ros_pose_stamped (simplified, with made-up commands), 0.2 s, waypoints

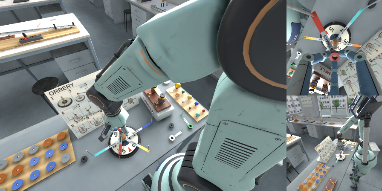R 282 126 1027, 0 -4 -100, 99 13 -1, 24, tips 0 -19 146, 19 10 146, -16 10 146. Base. Camera 35 168 1540, 52 -35 -78, -55 -84 0
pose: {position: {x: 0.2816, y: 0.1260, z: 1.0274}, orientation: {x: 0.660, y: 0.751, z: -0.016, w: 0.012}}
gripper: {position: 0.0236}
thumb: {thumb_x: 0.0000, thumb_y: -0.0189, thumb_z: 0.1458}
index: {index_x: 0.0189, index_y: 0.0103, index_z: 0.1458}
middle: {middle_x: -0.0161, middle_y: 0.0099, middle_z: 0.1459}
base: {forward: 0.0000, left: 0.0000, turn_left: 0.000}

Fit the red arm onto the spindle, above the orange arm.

pose: {position: {x: 0.2829, y: 0.1273, z: 0.9877}, orientation: {x: 0.662, y: 0.749, z: -0.015, w: 0.010}}
gripper: {position: 0.0095}
thumb: {thumb_x: 0.0000, thumb_y: -0.0019, thumb_z: 0.1370}
index: {index_x: -0.0050, index_y: -0.0027, index_z: 0.1316}
middle: {middle_x: 0.0058, middle_y: -0.0029, middle_z: 0.1322}
base: {forward: 0.0003, left: -0.0003, turn_left: 0.000}
